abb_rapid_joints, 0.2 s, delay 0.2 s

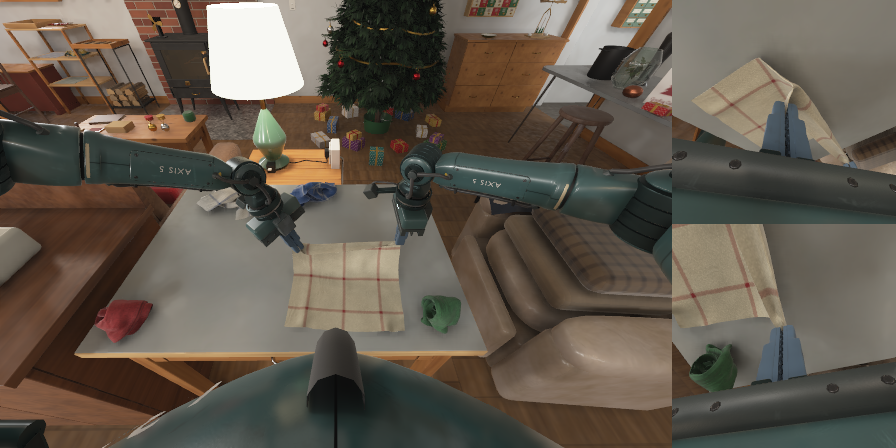R joints 83 34 -95 88 -97 80 -35, 507 -155 873, 3 0 -100, 100 0 3, 2. L joints 101 31 -124 92 -65 46 91, 486 93 871, 0 -35 -94, 69 -68 25, 2. Torso joints 390. Base. Head 0 45. Camera 111 0 1320, 71 0 -71, 0 -100 0
T_ROB_R: MoveAbsJ [83.0,34.0,-95.1,88.4,-96.9,80.0,-35.0], vmax, fine, tool0;
T_ROB_R: g_MoveTo 1.7;
T_ROB_L: MoveAbsJ [100.8,31.0,-123.8,92.3,-65.3,45.8,90.9], vmax, fine, tool0;
T_ROB_L: g_MoveTo 1.8;
Set_torso [390.0];
Set_base [0.0,0.0,0.0];
Set_head [0.0,45.1];

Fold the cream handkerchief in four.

T_ROB_R: MoveAbsJ [80.6,29.1,-95.5,77.1,-98.8,76.3,-40.6], vmax, fine, tool0;
T_ROB_R: g_MoveTo 2.3;
T_ROB_L: MoveAbsJ [94.4,26.9,-121.0,79.2,-62.3,48.2,82.7], vmax, fine, tool0;
T_ROB_L: g_MoveTo 2.9;
Set_base [0.0,0.1,0.0];
